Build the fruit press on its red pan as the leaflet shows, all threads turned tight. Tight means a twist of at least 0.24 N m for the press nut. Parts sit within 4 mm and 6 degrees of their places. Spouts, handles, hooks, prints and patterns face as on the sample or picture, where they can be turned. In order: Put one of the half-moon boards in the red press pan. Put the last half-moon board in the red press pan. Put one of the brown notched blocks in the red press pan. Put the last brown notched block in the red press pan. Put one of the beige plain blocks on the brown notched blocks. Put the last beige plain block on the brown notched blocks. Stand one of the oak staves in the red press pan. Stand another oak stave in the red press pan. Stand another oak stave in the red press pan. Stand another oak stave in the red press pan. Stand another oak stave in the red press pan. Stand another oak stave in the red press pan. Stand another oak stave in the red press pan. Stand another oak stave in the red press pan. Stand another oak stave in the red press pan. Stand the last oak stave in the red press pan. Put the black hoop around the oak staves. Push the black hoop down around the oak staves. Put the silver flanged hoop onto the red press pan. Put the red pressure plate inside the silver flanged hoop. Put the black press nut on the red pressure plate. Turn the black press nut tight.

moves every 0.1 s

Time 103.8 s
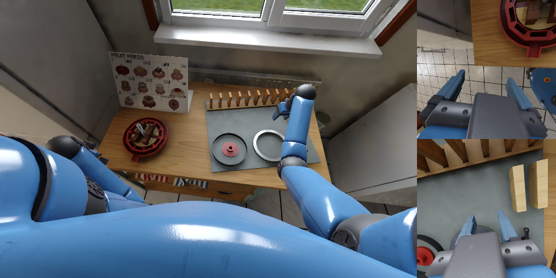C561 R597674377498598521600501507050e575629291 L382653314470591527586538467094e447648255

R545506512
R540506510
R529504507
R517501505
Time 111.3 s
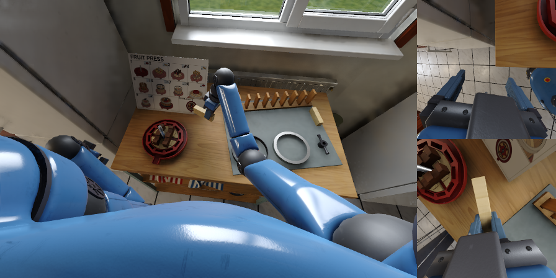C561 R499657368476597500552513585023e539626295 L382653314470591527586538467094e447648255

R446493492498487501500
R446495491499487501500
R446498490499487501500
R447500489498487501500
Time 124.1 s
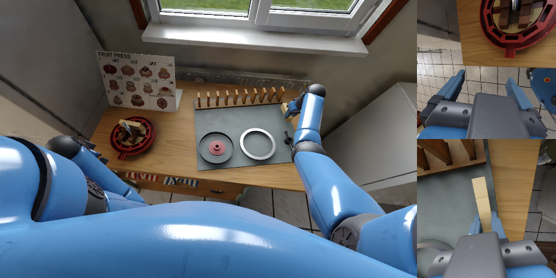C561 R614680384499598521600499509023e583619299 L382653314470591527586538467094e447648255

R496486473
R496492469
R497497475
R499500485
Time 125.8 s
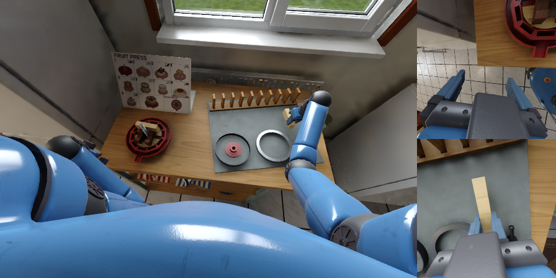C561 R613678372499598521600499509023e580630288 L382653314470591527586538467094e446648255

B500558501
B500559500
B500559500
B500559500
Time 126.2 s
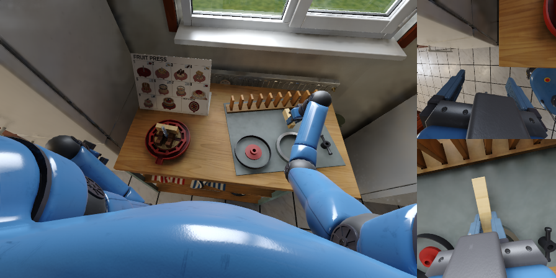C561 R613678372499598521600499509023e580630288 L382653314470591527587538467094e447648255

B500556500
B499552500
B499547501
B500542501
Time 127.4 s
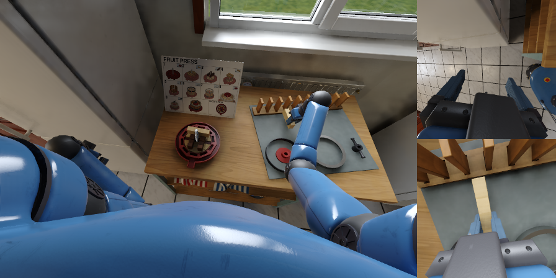C561 R613678372498598521600500509023e579630288 L382653314470591527586538467094e446648255

hold
hold
hold
hold
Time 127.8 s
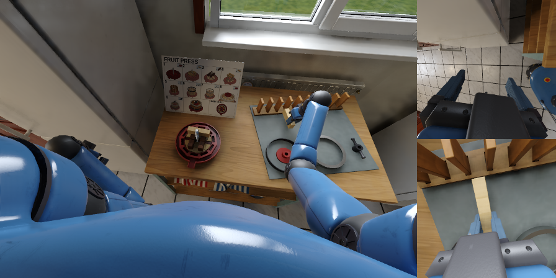C561 R613677372498598521600500509023e580630288 L382653314470591527587538467094e447648255

R499500499
R493499495
R484498490500498500500
R470499484500494499500
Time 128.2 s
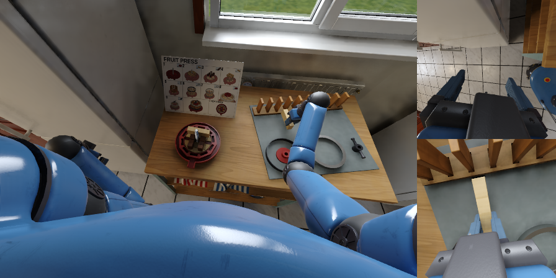C561 R609677370498598521599500510023e578632285 L382653314470591527586538467094e446648255

R458500479500489499500
R451500477500485498500
R450500478501483498500
R450499477501482498500
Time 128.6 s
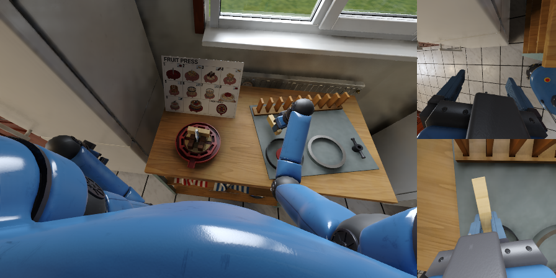C561 R589677360497598521595496531023e568640274 L382653314470591527586538467094e447648255

R450496477501481498500
R450494477501481498500
R450493476501481499500
R450492477501481499500
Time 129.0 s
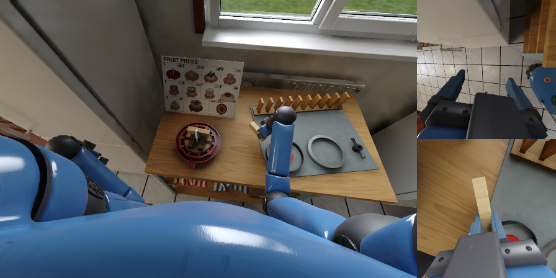C561 R567675350494597522582492556023e560645263 L382653314470591527586538467094e447648255

R451490477501481498500
R451489477501481498500
R450488478502481499500
R450487480502481499500
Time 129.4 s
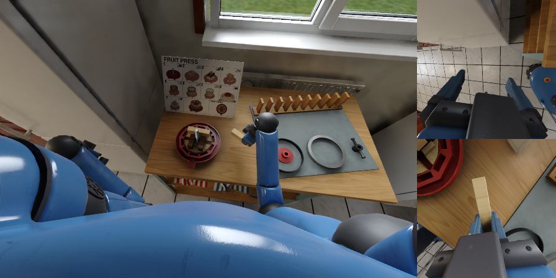C561 R545670340491597522563488577023e556647255 L382653314470591527586538467094e447648255

R450486482502481499500
R449485483503481500500
R448485486503482501500
R447485490503482500500
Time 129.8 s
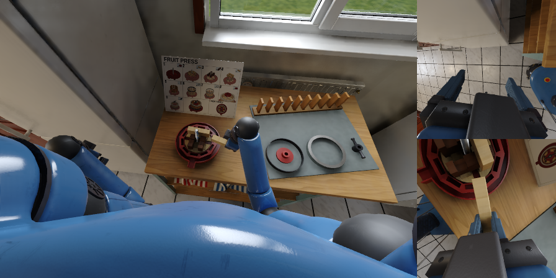C561 R523664332486596523539484591023e552647253 L382653314470591527586538467094e447648255

R446485495503484500500
R447489504501489500500
R451495513499494500500
R463503518
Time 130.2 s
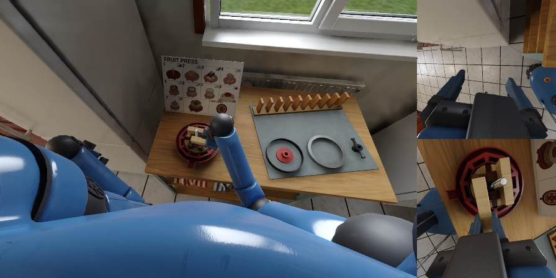C561 R500660333483596522522482596023e544645261 L382653314470591527586538467094e447648255

R477510518499499500500
R489514512
R497513505
R500508500
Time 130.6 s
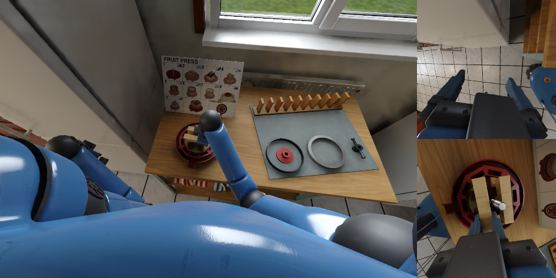C561 R494665338483596521521483596023e541643264 L382653314470591527586538467094e447648255

hold
hold
hold
hold
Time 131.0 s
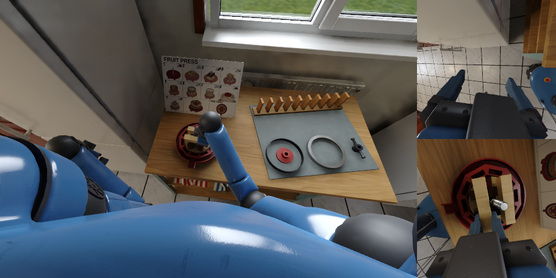C561 R494666338483596521521483596023e541643264 L382653314470591527586538467094e447648255

hold
hold
R500501500500501500500
R500503501501502500500
R500504501
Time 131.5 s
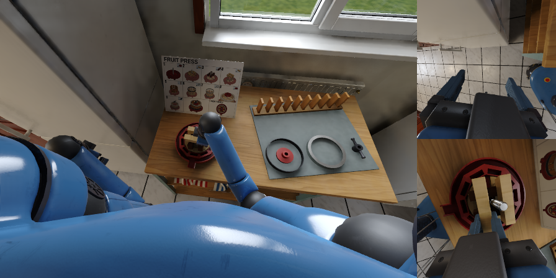C561 R494667339484596522523482596023e541643264 L382653314470591527586538467094e447648255

R500503499
R500501498
R500501497499500501500
R500502498495500502500
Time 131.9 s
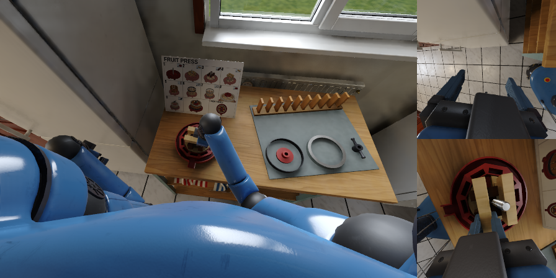C561 R494668338483596520523484596023e542644263 L382653314470591527586538467094e447648255

R500503501491500502500
R501503503489500502500
R501503503490500502500
R500502502494500502500
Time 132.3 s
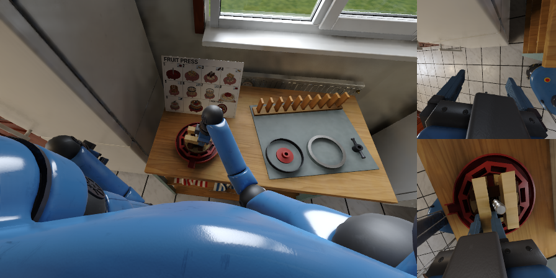C561 R494669339480598506523499597023e541641269 L382653314470591527586538467094e447648255

R500501500
hold
hold
R500500500500500500511
hold
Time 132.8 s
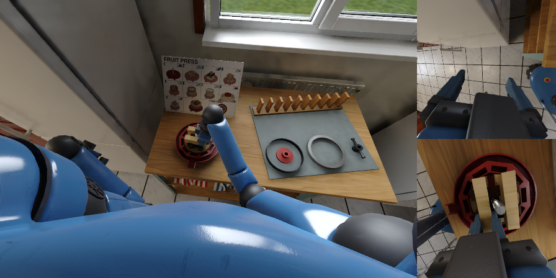C561 R494670339479598505523500597023e541641270 L382653314470591527586538467094e447648255

hold
hold
hold
hold
R500496500
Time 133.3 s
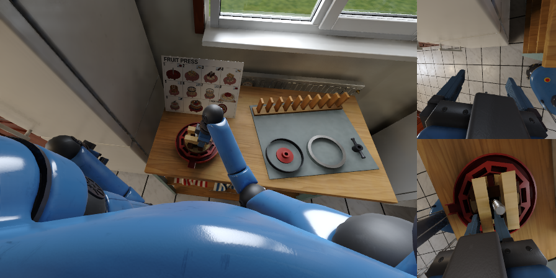C561 R494670339479598505523500597034e541641270 L382653314470591527586538467094e447648255

R500488500
R501484501
R502484503
R507487512501502500500
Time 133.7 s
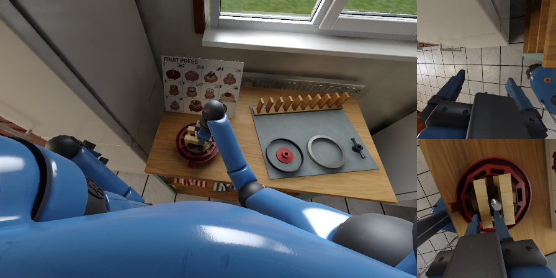C561 R494664340479598505523500597034e540640272 L382653314470591527586538467094e447648255

R515490524503505502500
R523492531503510502503
R530493532502515501500
R534494531500517500500
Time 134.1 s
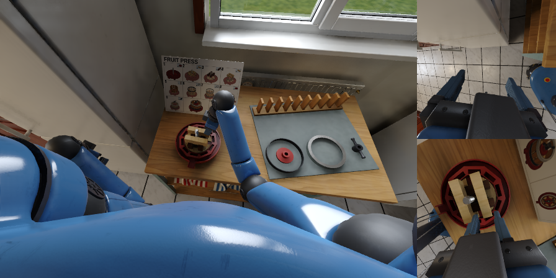C561 R504660352478597512537497593037e542638278 L382653314470591527586538467094e447648255

R536495528499518500500
R537495526499518499500
R537495525498518499500
R538496524498518500500
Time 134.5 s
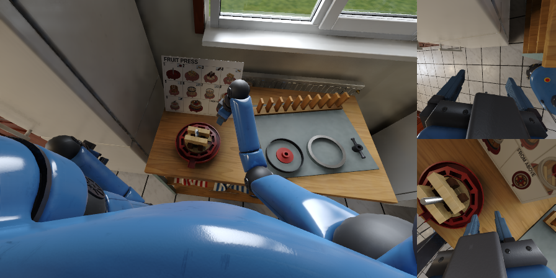C561 R520658364483597515561499579037e546635285 L382653314470591527586538467094e447648255

R539497524499518499500
R539498524499518499500
R539499523499518500500
R539501524500518500500
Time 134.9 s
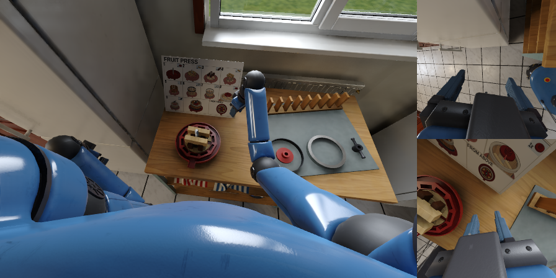C561 R538657374487598517581500559037e552631291 L382653314470591527586538467094e447648255

R538503526500518499500
R537505526500518499500
R536506527501517500500
R536506527501517500500
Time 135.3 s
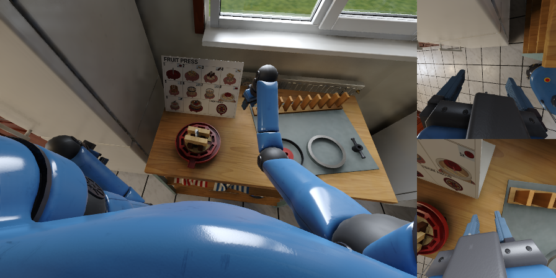C561 R554659386492598519594500535037e558626298 L382653314470591527586538467094e447648255

R537505527500518500500
R537504525500516500500
R536502522501513499500
R529501517501509499500
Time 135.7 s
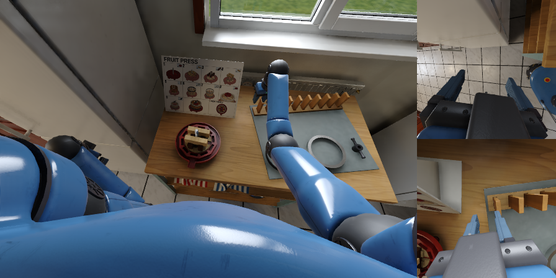C561 R571662397497598520599500512037e564617306 L382653314470591527586538467094e447648255

R520500511
R511499505
R503499502
R500499501
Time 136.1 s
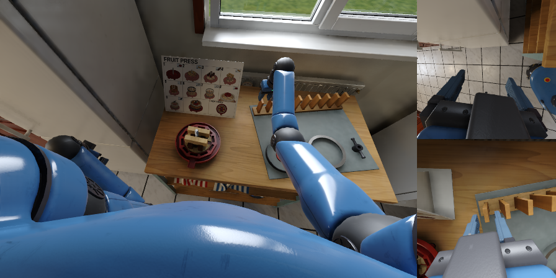C561 R577662400498598521600500508037e567614309 L382653314470591527586538467094e447648255

hold
hold
hold
R500504500
R499509500
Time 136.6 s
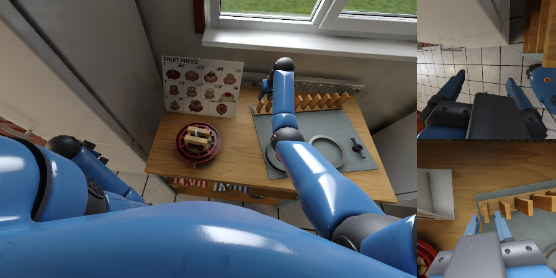C561 R577662400499598521600500509037e566614309 L382653314470591527586538467094e447648255

R499514500
R499516500
R499513500
R499509500
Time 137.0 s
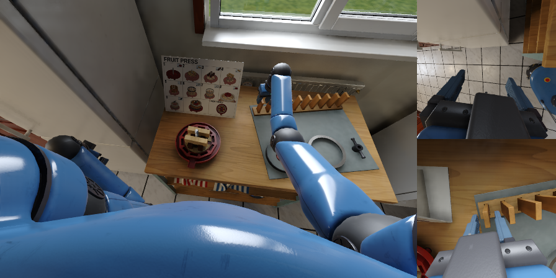C561 R576668400499598521600500509037e566614309 L382653314470591527586538467094e447648255

hold
hold
R500499500500500500463
hold
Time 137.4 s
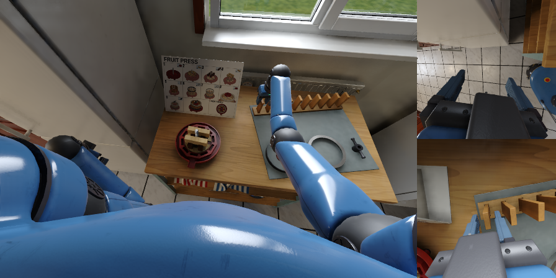C561 R576670400499598521600500509037e566614309 L382653314470591527586538467094e447648255

hold
hold
hold
hold
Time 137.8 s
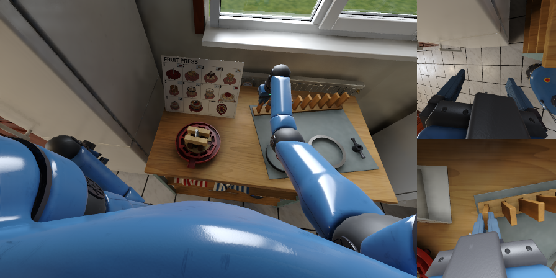C561 R576670400499598521600500509011e566614309 L382653314470591527586538467094e447648255

R500499500
R500493500
R500485499
R497477497
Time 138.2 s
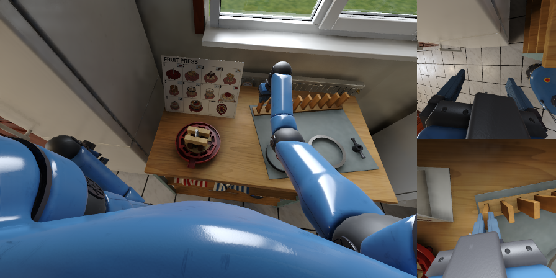C561 R576665400499598521600500509011e566614309 L382653314470591527586538467094e447648255

R491472493
R479471485
R467474478
R460480475
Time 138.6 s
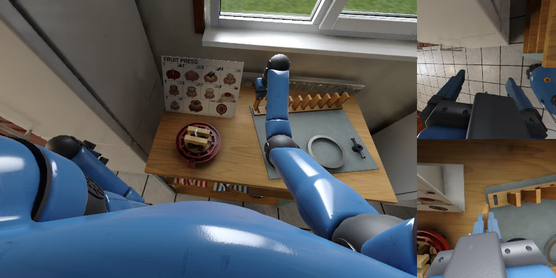C561 R565653393499598521600499509011e562619305 L382653314470591527586538467094e447648255

R457485475
R456489476
R454491477
R453494479501500501500
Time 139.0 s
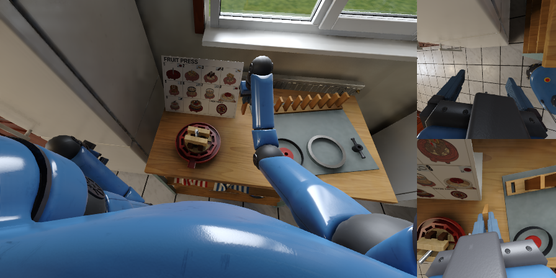C561 R545648383499598522600499509011e553625299 L382653314470591527586538467094e447648255

R451495482
R451496484501500501500
R451496485502501501500
R450496487502503501500
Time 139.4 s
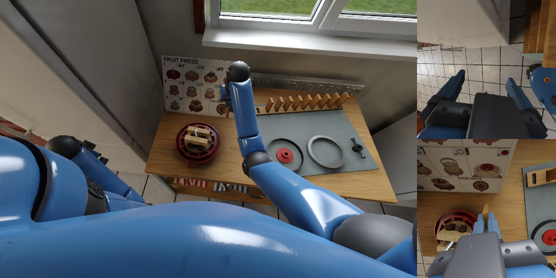C561 R523647376498597524600500507011e544628294 L382653314470591527586538467094e447648255

R450496489501506501500
R451494490501510501500
R450492490502513502500
R451490490503515502500
